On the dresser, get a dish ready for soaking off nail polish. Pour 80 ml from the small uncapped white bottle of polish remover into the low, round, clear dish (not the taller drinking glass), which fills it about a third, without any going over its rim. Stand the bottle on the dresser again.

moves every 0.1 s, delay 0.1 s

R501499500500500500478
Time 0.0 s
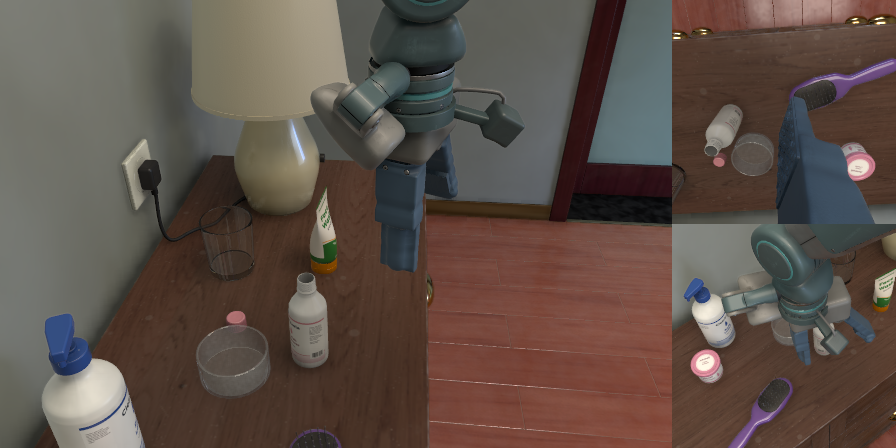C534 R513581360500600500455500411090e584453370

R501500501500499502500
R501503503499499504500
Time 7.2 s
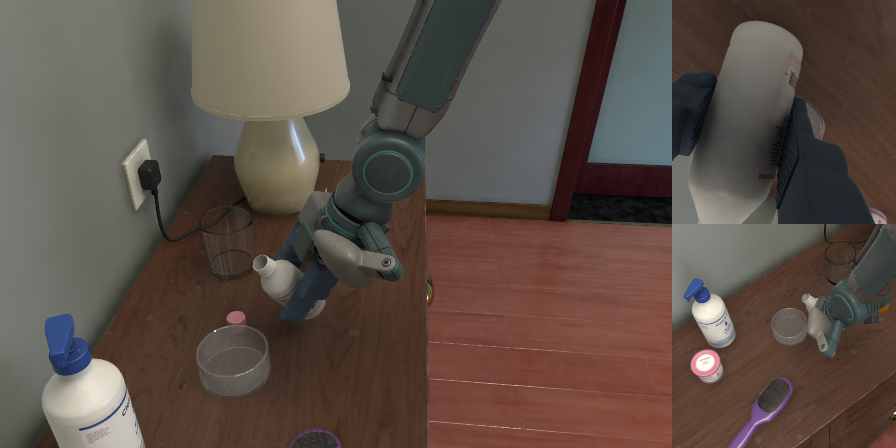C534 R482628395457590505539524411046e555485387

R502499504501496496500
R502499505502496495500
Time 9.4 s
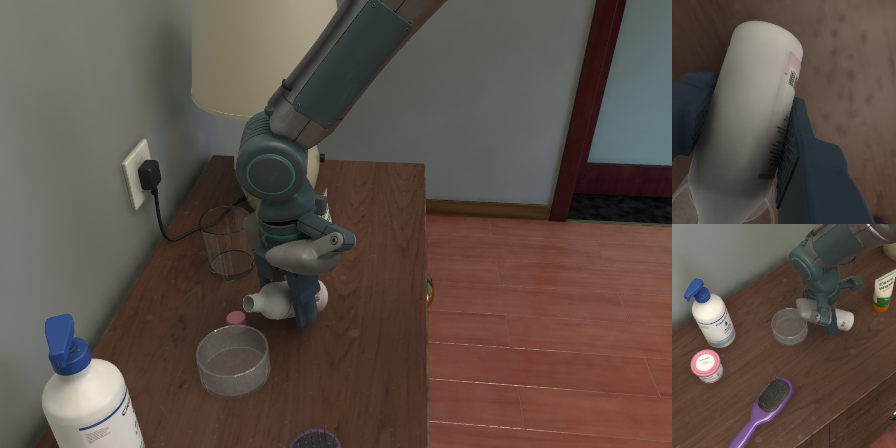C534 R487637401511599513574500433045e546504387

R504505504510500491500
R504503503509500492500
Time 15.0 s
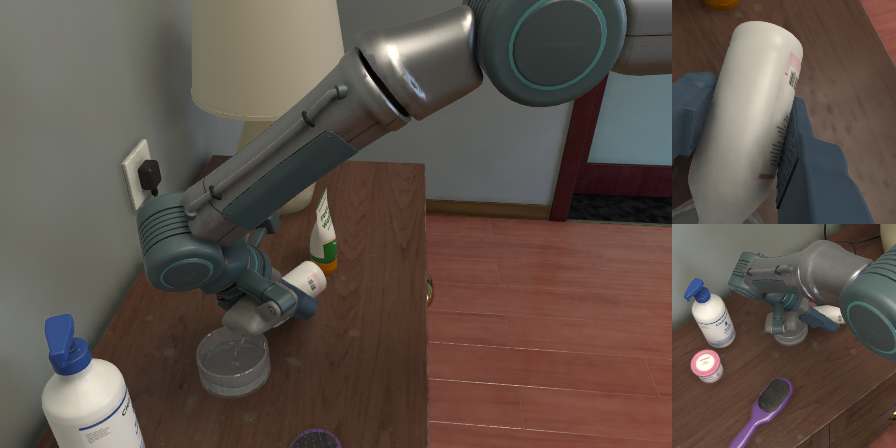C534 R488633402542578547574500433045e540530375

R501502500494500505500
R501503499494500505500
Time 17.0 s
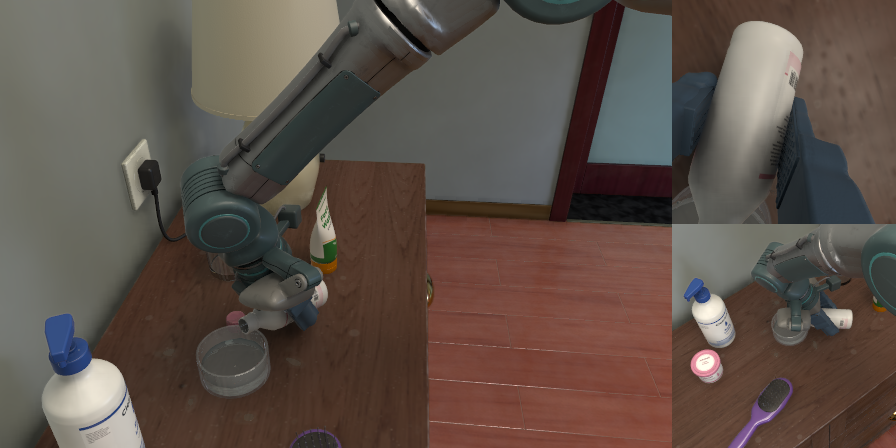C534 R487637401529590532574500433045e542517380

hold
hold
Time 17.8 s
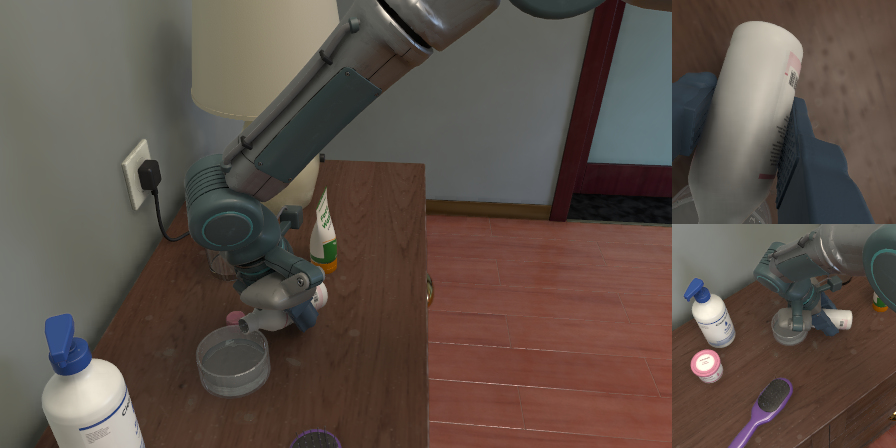C534 R487638401525593528574500433045e543514381

R498491497488500512500
R497488496489502514500
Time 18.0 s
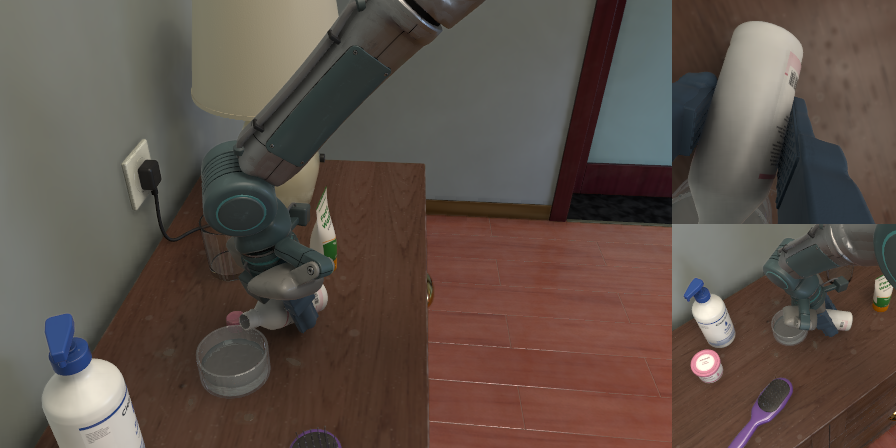C534 R486636400517597520574501433045e545507384

R498489495491505515500
R498492495493508515500
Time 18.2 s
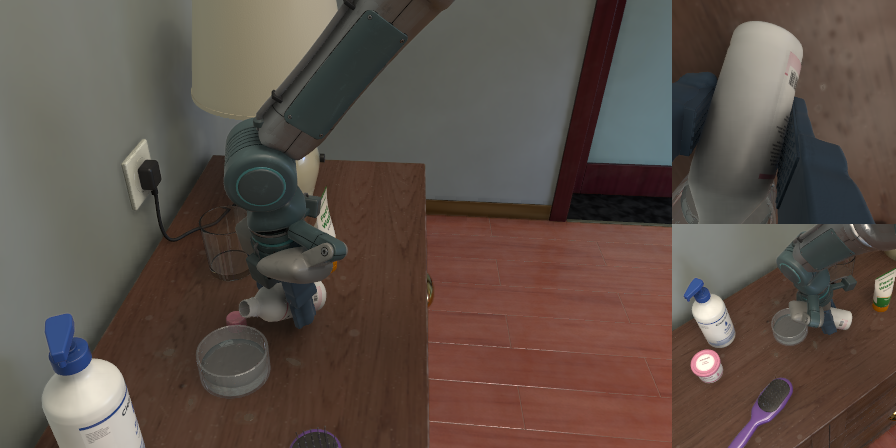C534 R486634399506599513572504430045e547501386

R499494496495510515500
R499494495496511515500
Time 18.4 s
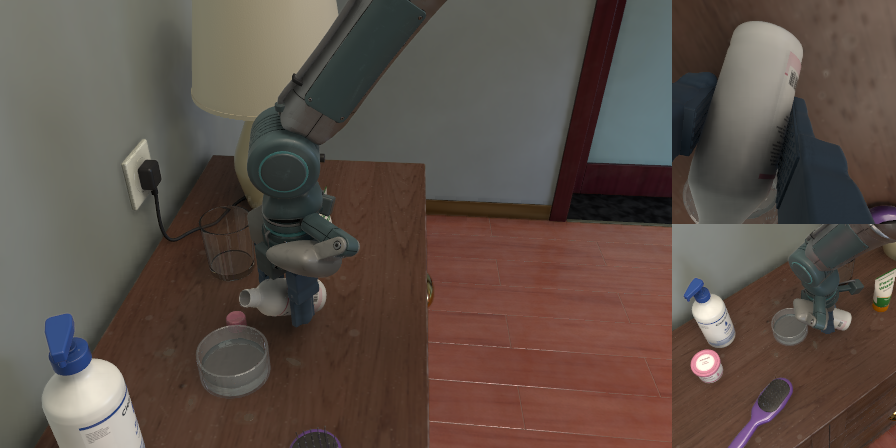C534 R485633398496600509565509425045e549496387

R499494494496511515500
R499494494496511515500
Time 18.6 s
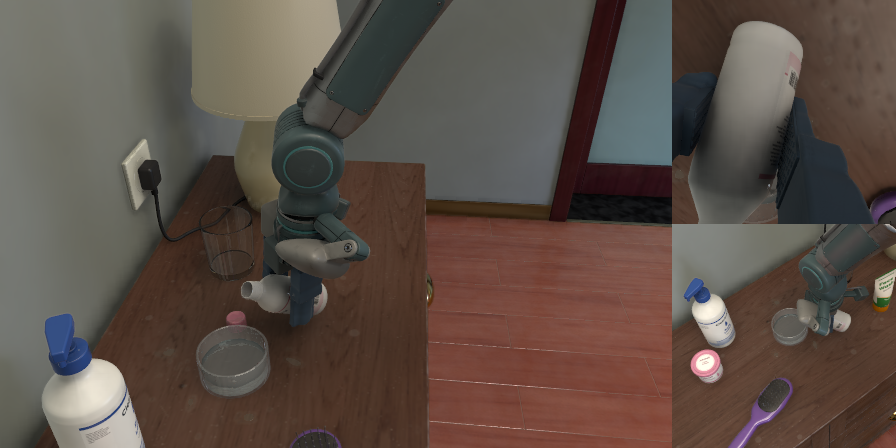C534 R484632397485599507557514419045e551492387

R500494495496510515500
R500494494495510516500
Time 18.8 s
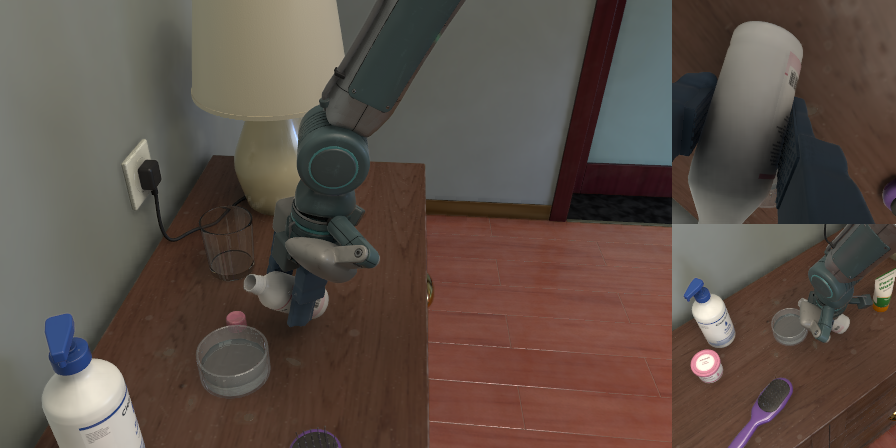C534 R484631396475597506549518415045e553489387

R500495494494511515500
R500495494494511515500
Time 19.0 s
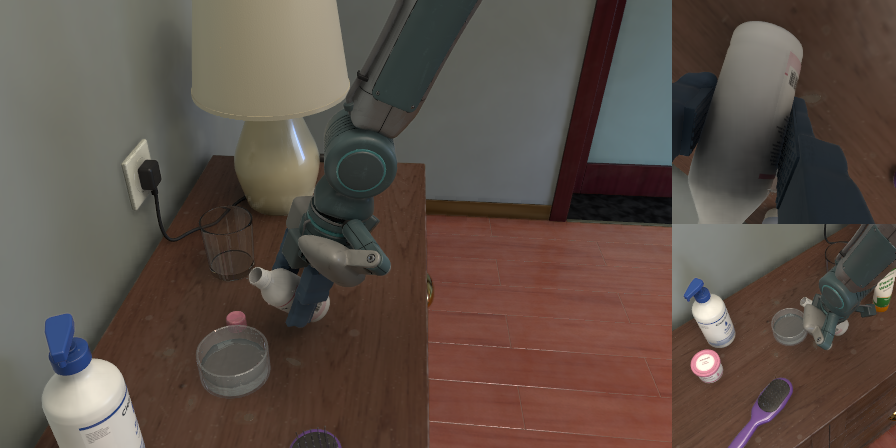C534 R484630394464593504540519410045e554487387

R500495493494510515500
R500495491494510515500
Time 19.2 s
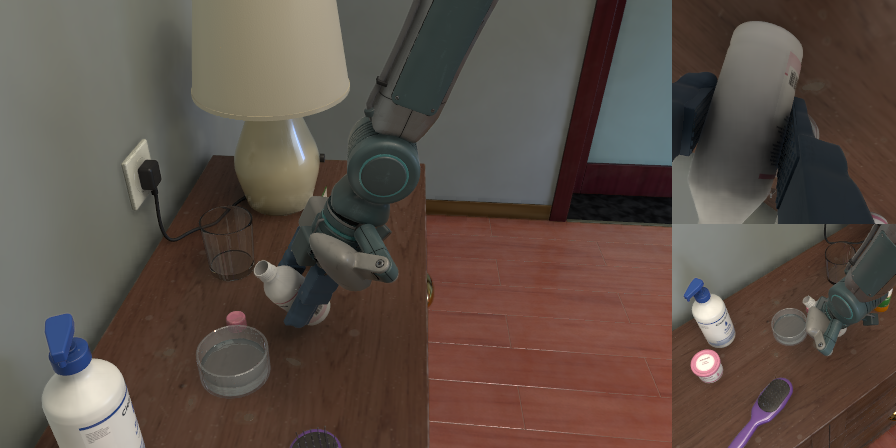C534 R484630393454589504530519407045e554486387

R500495492493510515500
R501497493493509515500
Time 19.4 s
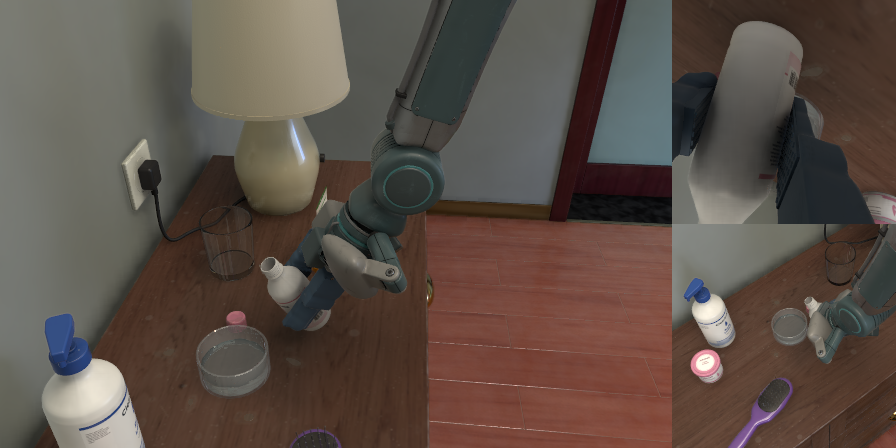C534 R483629391445583503521518404045e554486386

R501498494493509515500
R500499494492509515500
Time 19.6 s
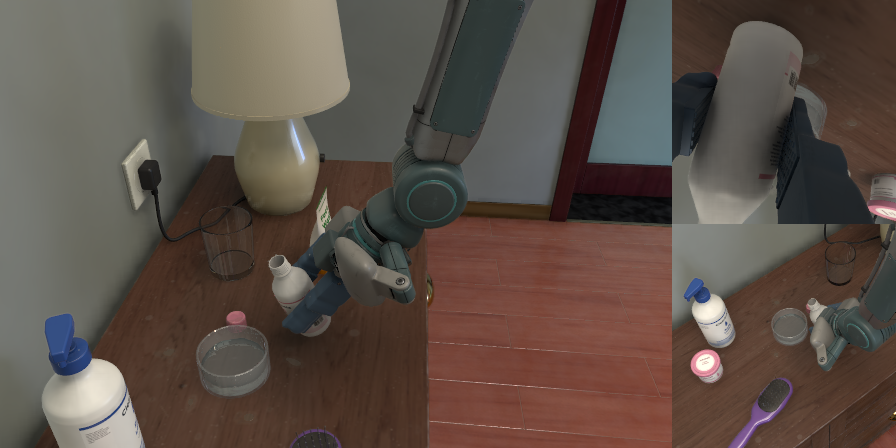C534 R483629390436577503512514402045e553488386

R500500494492509515500
R501504495492509515500
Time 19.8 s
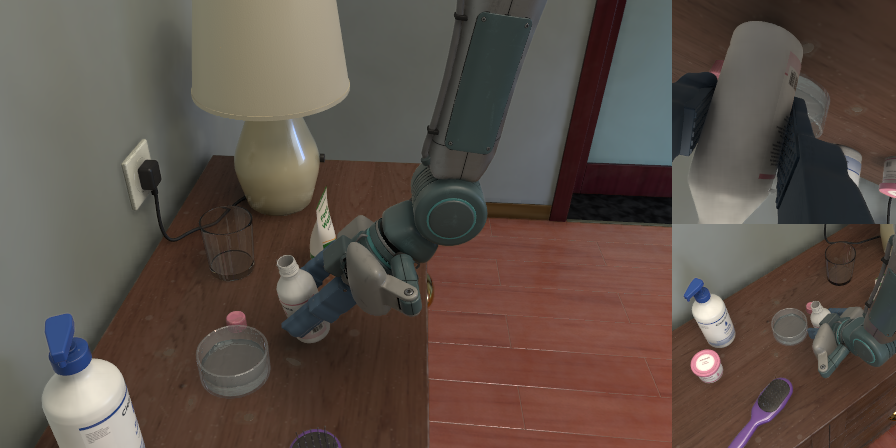C534 R483629389428570504504509401045e551491385

R501507496492508515500
R501510498494505511500
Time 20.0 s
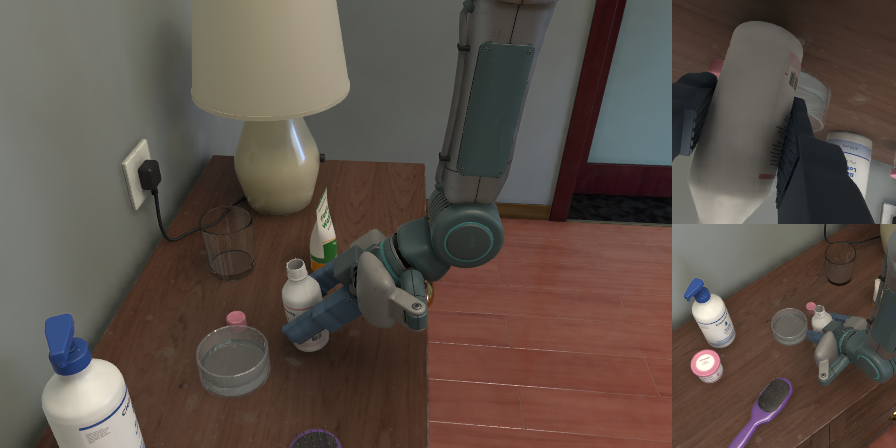C534 R483631388421562504497503400045e548497384

R501510499497503506500
R501506499
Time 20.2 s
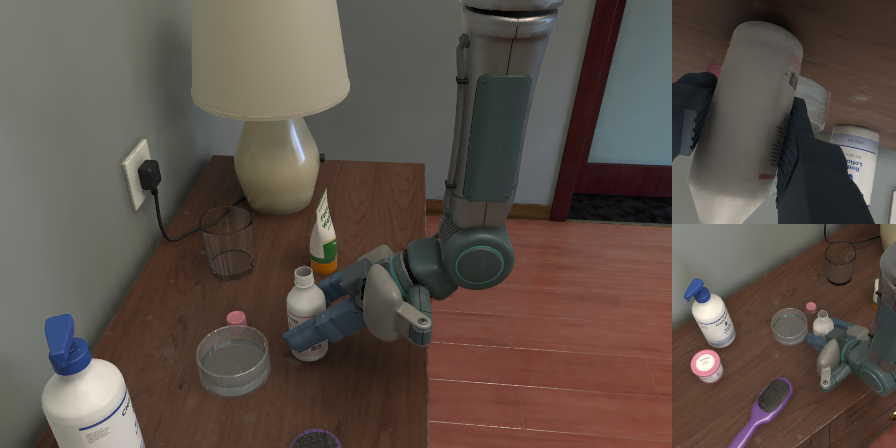C534 R483634387419558505495501400045e547502384

R502503499
R501500500500500501500
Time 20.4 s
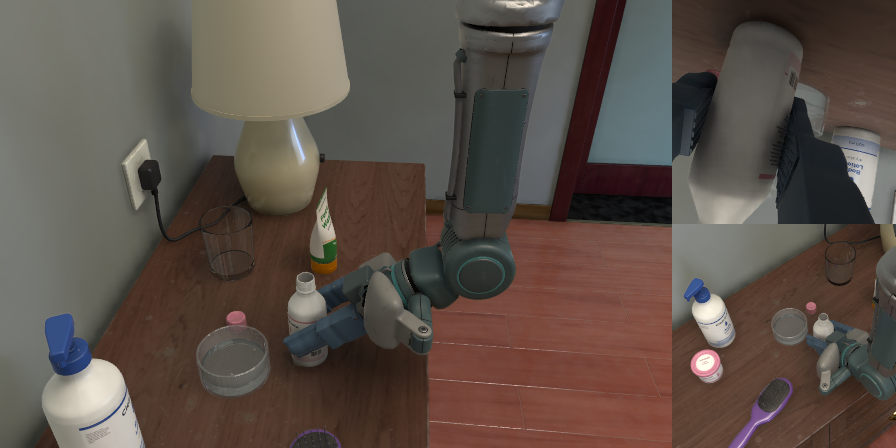C534 R483635387418557505494500400045e546503384

R501499501
hold
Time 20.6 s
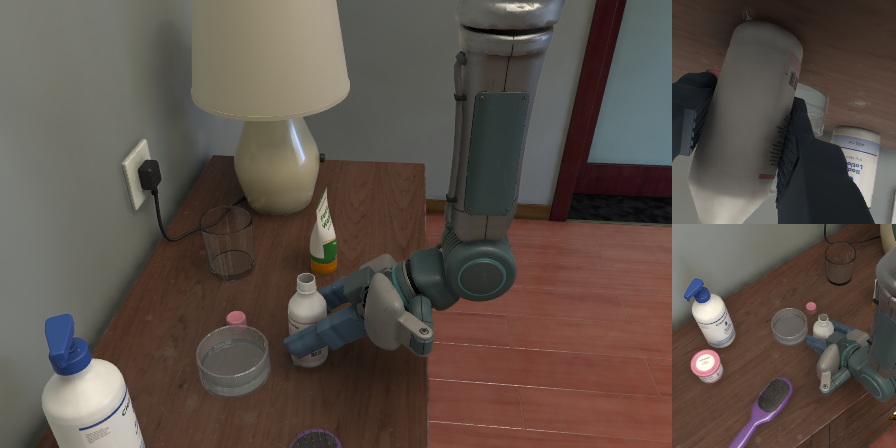C534 R483634387418557505494500400045e546503384

hold
hold
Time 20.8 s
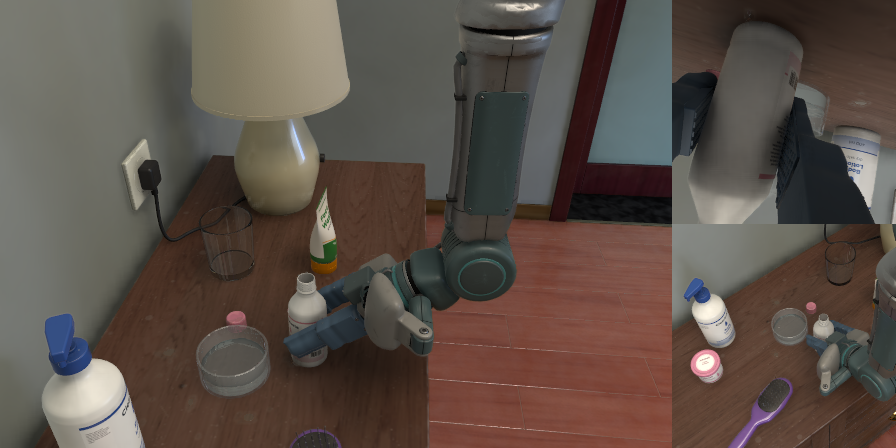C534 R483634387418557505494500400045e546503384

hold
hold
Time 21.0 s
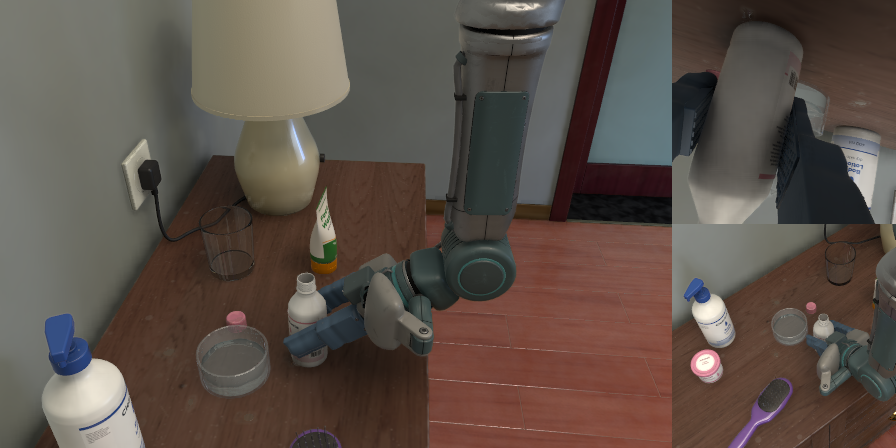C534 R483634387418557505494500400045e546503384

R501499500500500500523
hold
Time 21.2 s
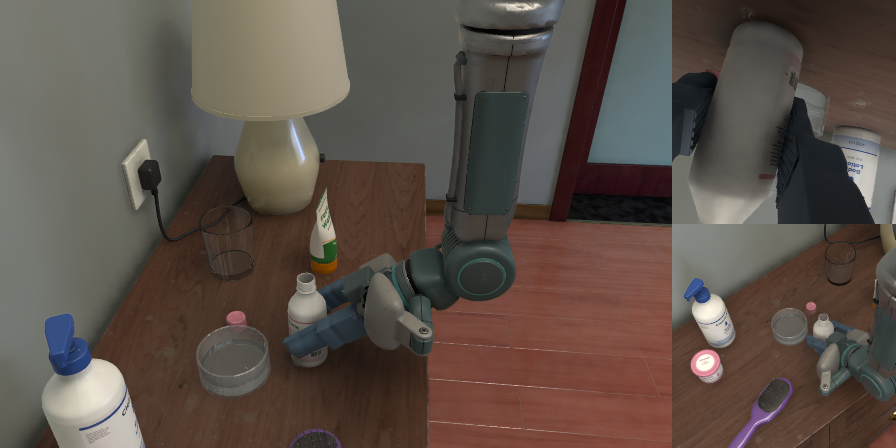C534 R483635387418557505494500400045e546503384

hold
R501499501
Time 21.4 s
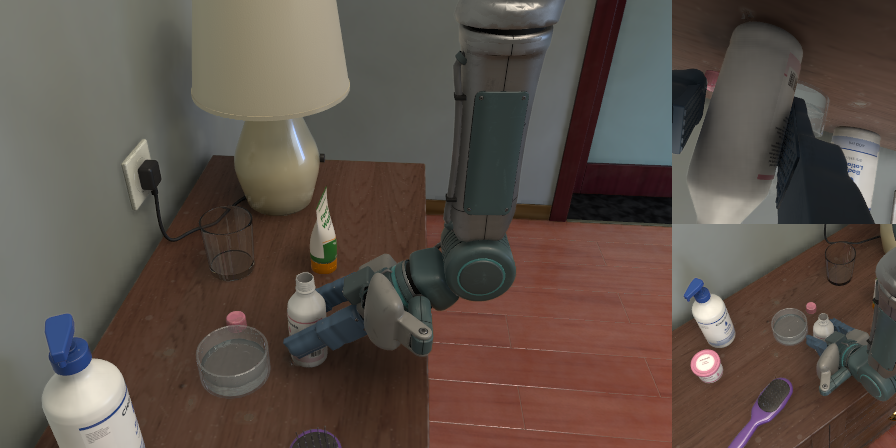C534 R483635387418557505494500400068e546503384

hold
R504497499
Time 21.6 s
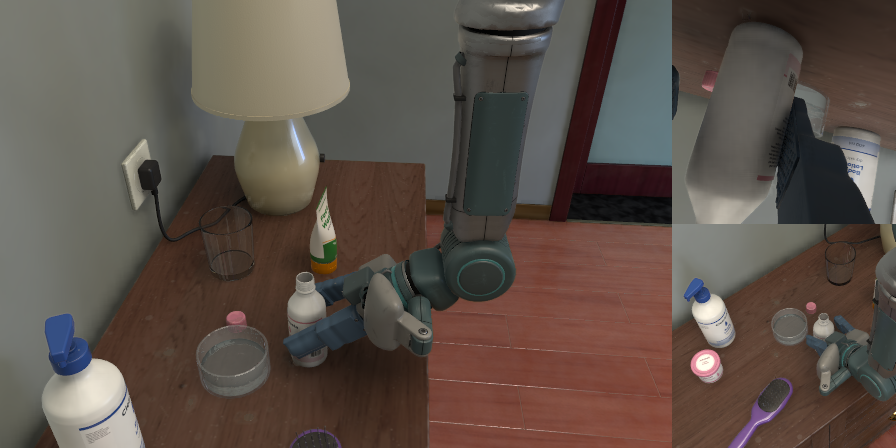C534 R483635387418557505494500400068e546503384

R507495496
R518490494
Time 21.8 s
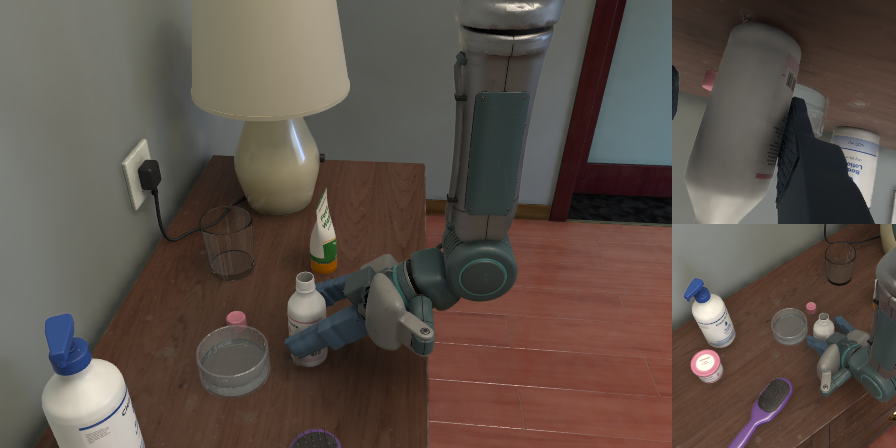C534 R484634386418557505494500400068e546503383

R530483494
R538477495
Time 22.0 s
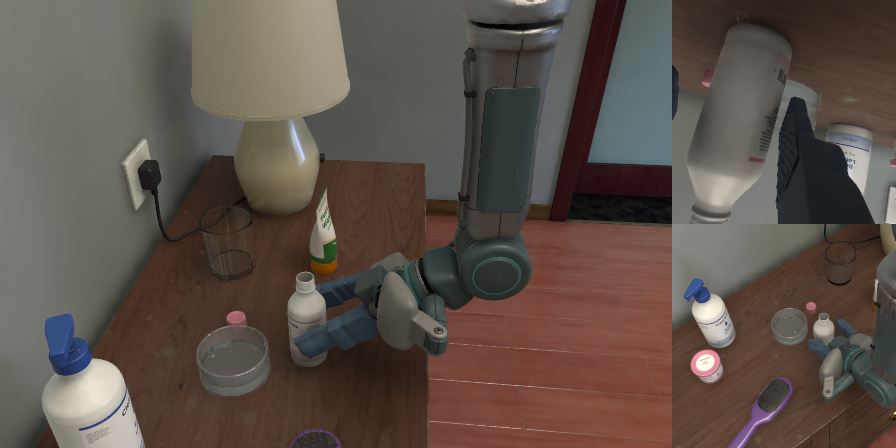C534 R490631385418557505494500400068e548499382

R540474497
R533477498
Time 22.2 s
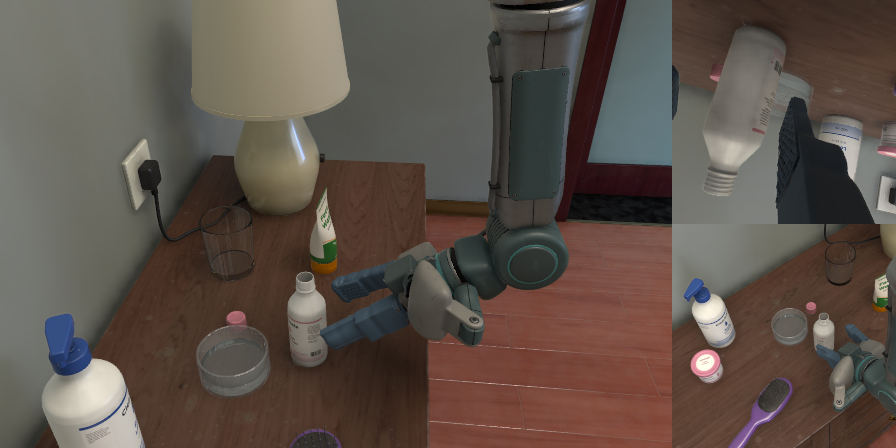C534 R499626384418557505494500400068e550494381

R522483499
R511490500
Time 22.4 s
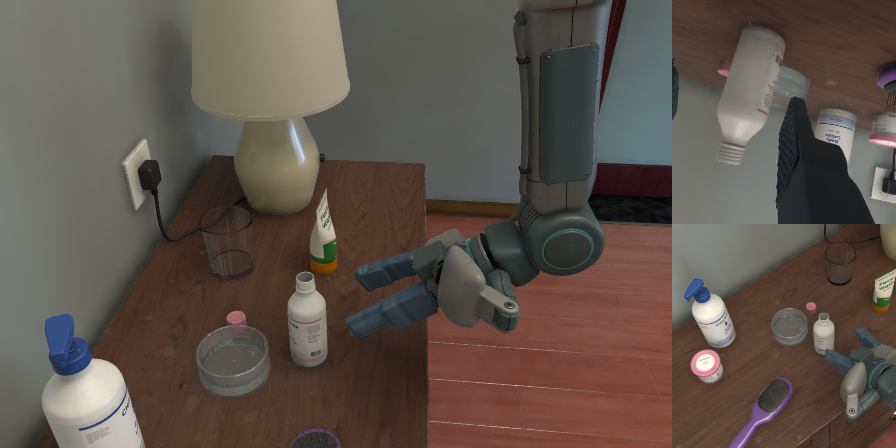C534 R504622384418557505494500400068e551490381

hold
R502499501
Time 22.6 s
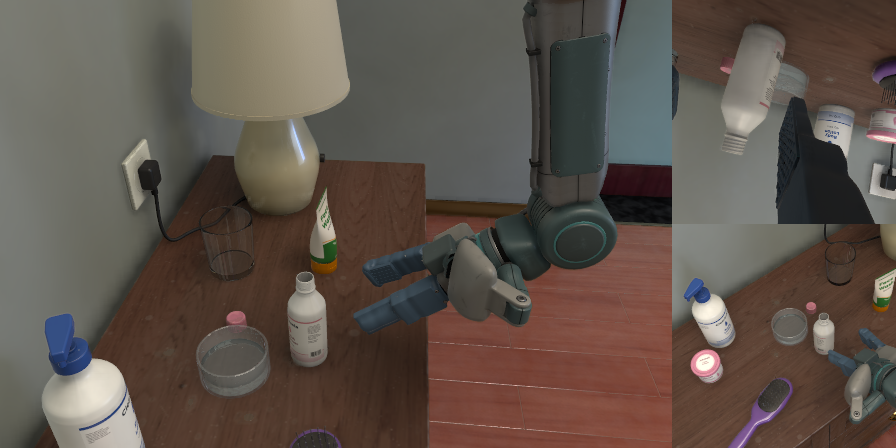C534 R505621384418557505494500400068e552490381

R502499500
hold
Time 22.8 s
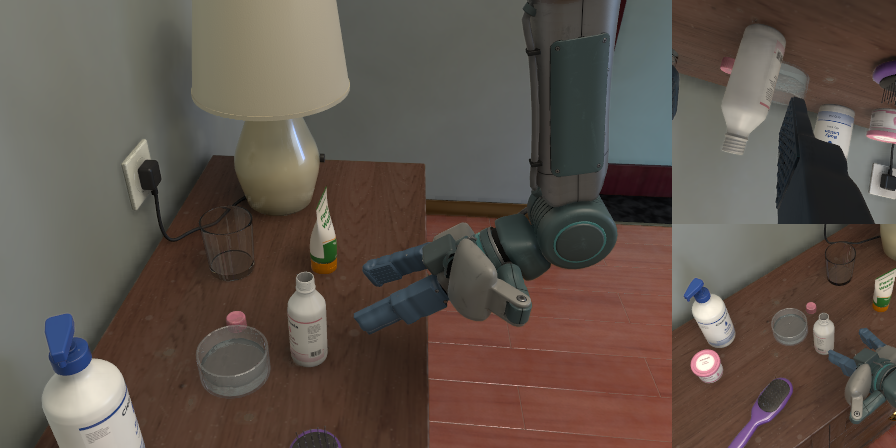C534 R505621384418557505494500400068e552490381

hold
hold
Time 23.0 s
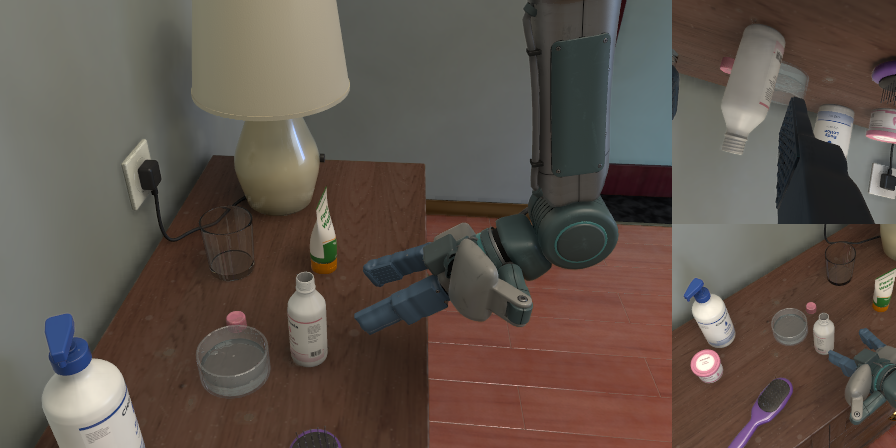C534 R505621384418557505494500400068e552490381

hold
hold
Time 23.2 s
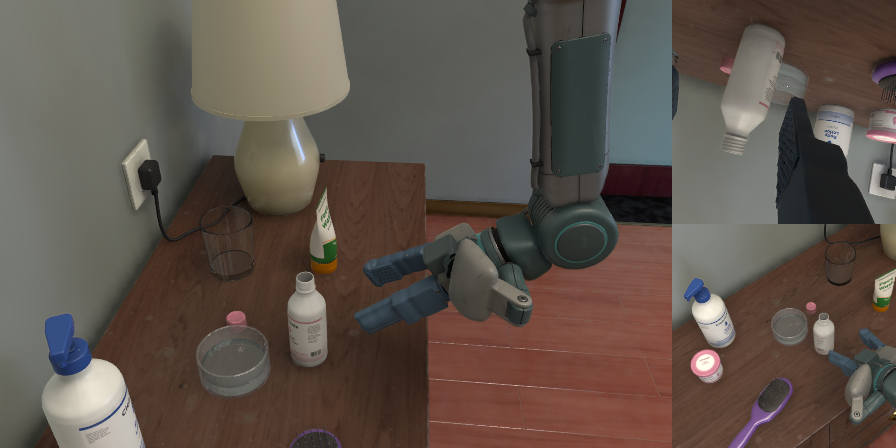C534 R505621384418557505494500400068e552490381

hold
hold
